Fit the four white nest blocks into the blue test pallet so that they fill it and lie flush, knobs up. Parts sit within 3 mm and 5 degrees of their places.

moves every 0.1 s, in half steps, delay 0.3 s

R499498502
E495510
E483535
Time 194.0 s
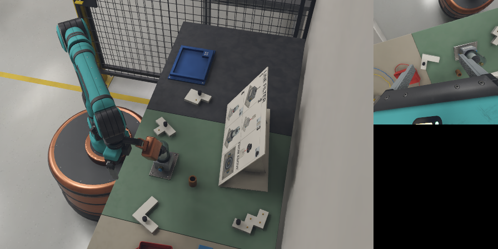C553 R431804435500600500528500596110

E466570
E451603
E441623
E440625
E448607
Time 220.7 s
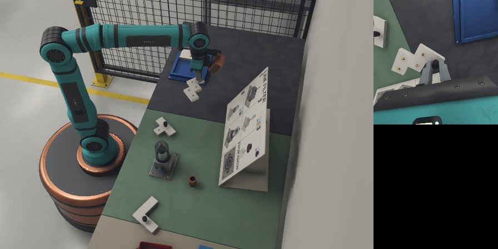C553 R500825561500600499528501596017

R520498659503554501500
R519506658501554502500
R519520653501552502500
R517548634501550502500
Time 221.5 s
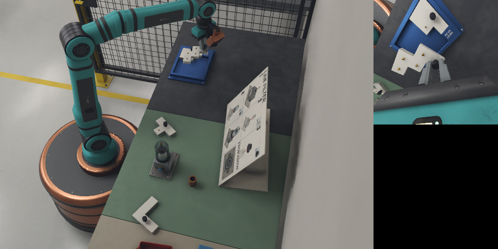C553 R507832613500600500581500559017

R500556504500502500500
R499530502
hold
hold
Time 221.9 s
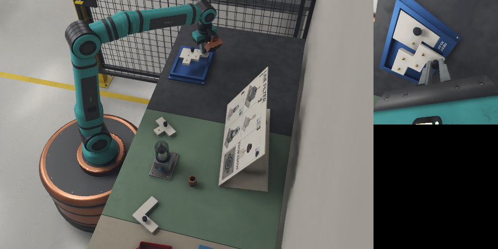C553 R508846618500600500586500551017

R498498499
hold
hold
hold
hold
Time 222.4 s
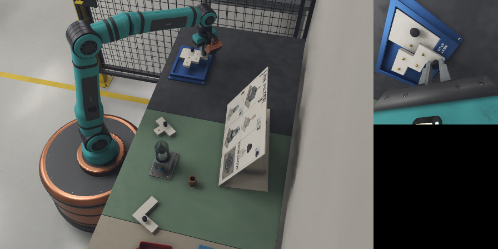C553 R508848619500600501586500551017

hold
hold
hold
R496496495
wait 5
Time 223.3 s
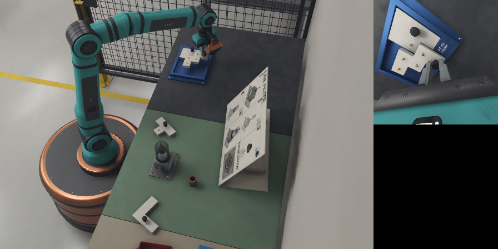C553 R508848618500600501586500551017

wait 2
R498498496
R498500496499500502500
R498504496
R497508498
R497510498
R497510498
R498510499
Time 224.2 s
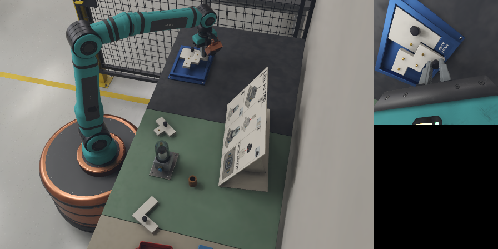C553 R508849618499600500586500551017

R498510499
R498510499
R498510499
R498508499
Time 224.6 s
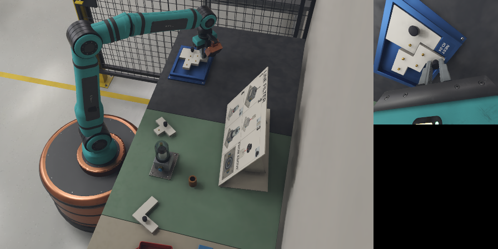C553 R508851618499600500586501551017

hold
hold
R496500500500500500515
hold
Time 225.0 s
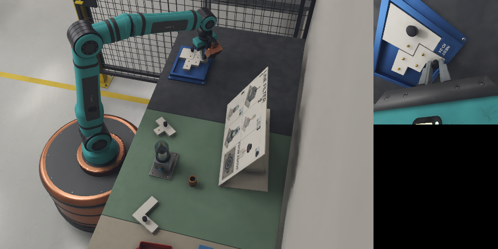C553 R508853618500600500586500551017

hold
hold
hold
hold
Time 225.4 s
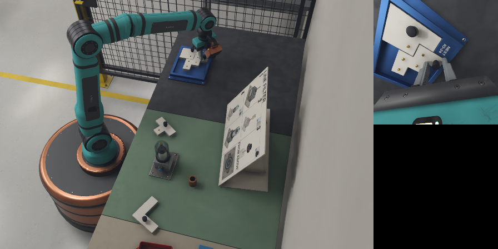C553 R507853618500600500586500551032

R498482499
R499466497
R497440493
R493424484
R486414457
R477412426500498500503
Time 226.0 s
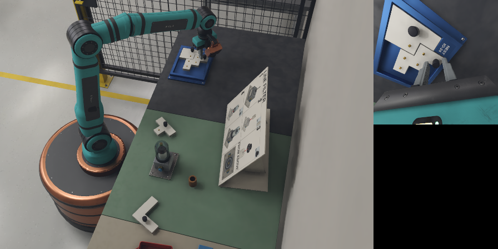C553 R507849618499600500586500551032

R468418393
R462428372500496500500
R458440360
R457452355500496500503
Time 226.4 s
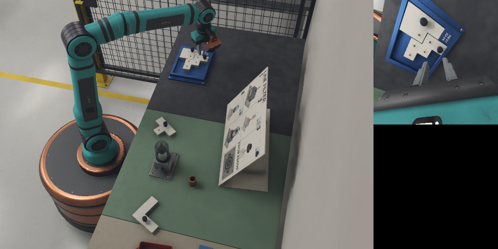C553 R505835608499600500586500552035

R456458351
R457464350498496499500
R456468349
R455470348497496501500
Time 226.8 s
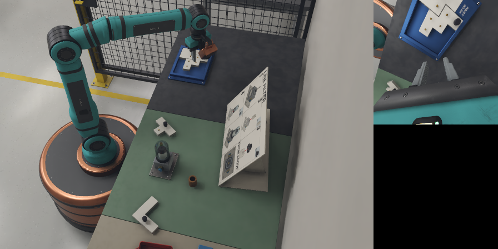C553 R498826584499600501585500553038

R456474348497496501500
R456476347497496501503
R455478346
R456478346498498499500
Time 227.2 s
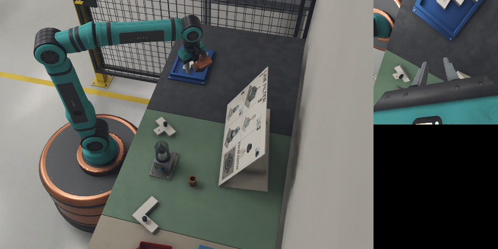C553 R491822560500600501584500555038

R456480347498498499500
R456480347497496501500
R455480346497496501500
R456480346497496501500
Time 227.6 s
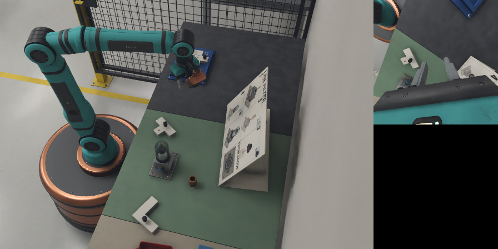C553 R484818534500600501583499556041

R456480347
R456480347497496500500
R457478347
R455480347497496500500
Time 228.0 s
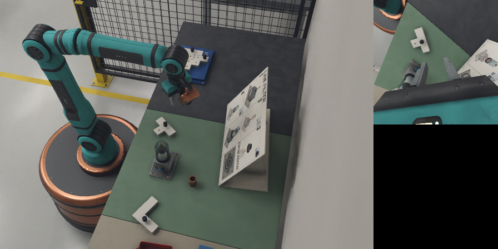C553 R478815512500600501582499558041

R456480347
R455482345497496500500
R456484345
R456486345497496500500
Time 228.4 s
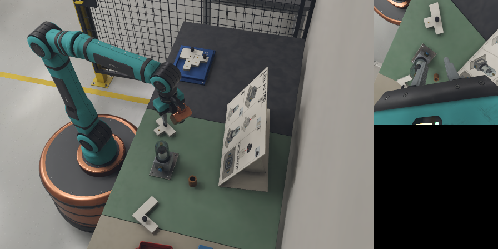C553 R470812484500600501580499560041

R456492346
R456498346497496500500
R454506346
R457516347497496500500
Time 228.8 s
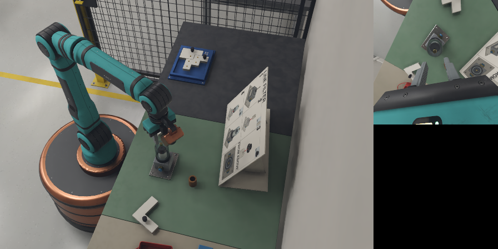C553 R463809459501600501579499561041

R456528349
R459544352499496502500
R459564362499496502500
R464582376
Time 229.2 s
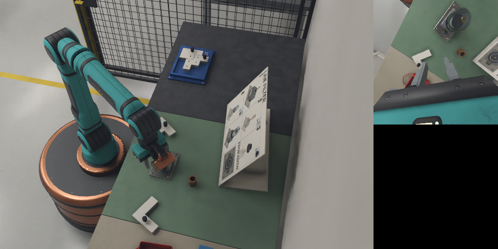C553 R456811433501600501578499563041

R471600399497496500500
R478612422
R485610449
R490600471
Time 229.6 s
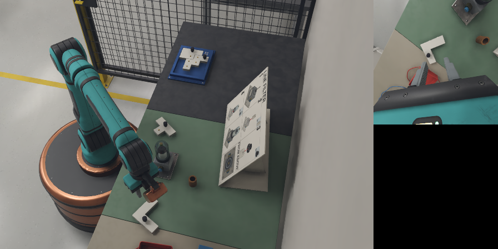C553 R450824412500600501577499564041

R495578488
R497558495
R497534500
hold
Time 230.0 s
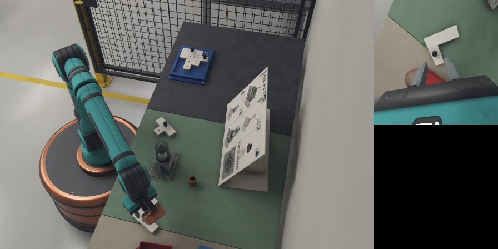C553 R448841405500600500576500565041

hold
hold
hold
R499496502500498500500
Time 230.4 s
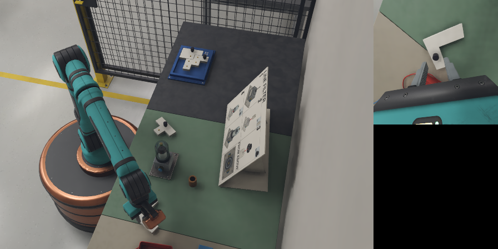C553 R448846405500600500576500565041

R499498502
R499506502
R499516504
R498526506
R498532506
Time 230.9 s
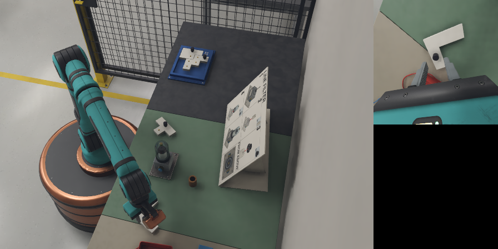C553 R448846404500600500576500565041

R496532505
R496530505
R496524505
R499516504
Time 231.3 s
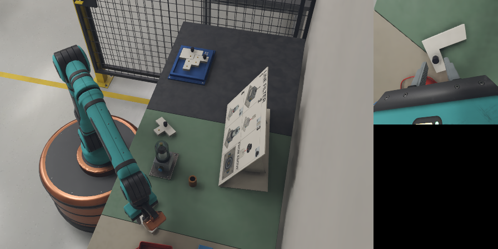C553 R447850405500600500576500565041

R499508504
hold
R499500502
R499498502500500500460
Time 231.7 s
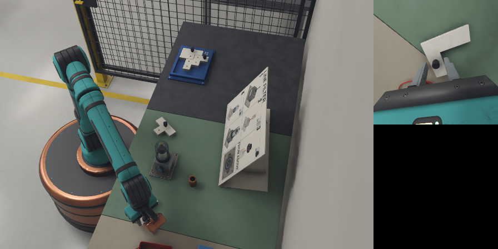C553 R447855405500600500576500565041

hold
hold
hold
hold
